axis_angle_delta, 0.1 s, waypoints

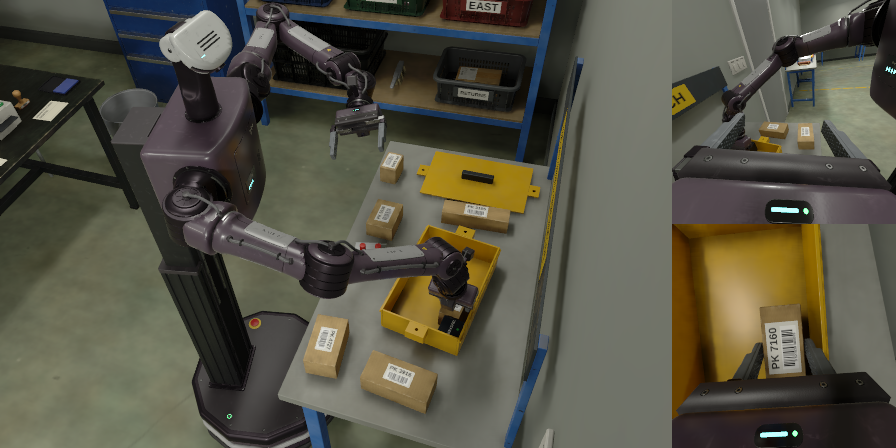R 630 -86 58, 12 32 -94, 94 -34 0, 58. L 370 99 396, 5 -98 -19, -97 0 -25, 110. Base. Camera 540 -978 1305, -15 67 -73, 99 14 -7

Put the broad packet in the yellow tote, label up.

right position: -0.2 0.0 0.7; rotation: -0.33 -0.88 -0.35 10.4
left position: 0.0 0.0 0.0; rotation: 0.58 -0.81 0.05 0.1
base: 0.0 0.0 0.0
